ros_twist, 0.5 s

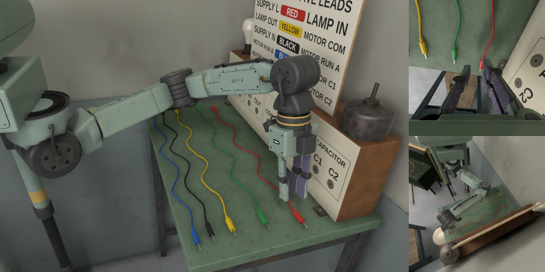R 740 -154 73, 5 -20 -98, 96 29 -1, 26. Base. Camera 465 -607 504, 15 84 -52, 98 -17 1

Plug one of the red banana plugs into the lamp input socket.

twist: {linear: {x: 0.026, y: -0.009, z: -0.032}, angular: {x: 0.00, y: -0.01, z: -0.28}}
gripper: {position: 0.027}
cmd_vel: {linear: {x: 0.000, y: 0.000}, angular: {z: 0.000}}
